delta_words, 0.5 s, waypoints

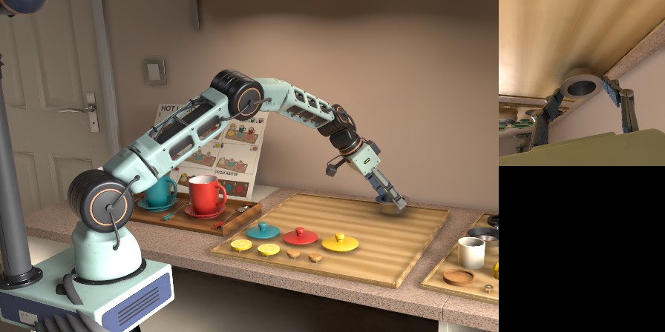R 348 558 1627, 57 81 14, -23 0 97, 91. Base. Camera 1411, -2 27 96, 100 6 0

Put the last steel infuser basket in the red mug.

R left 177 up 61 away 19 tipaway 0 close 5 B500500500
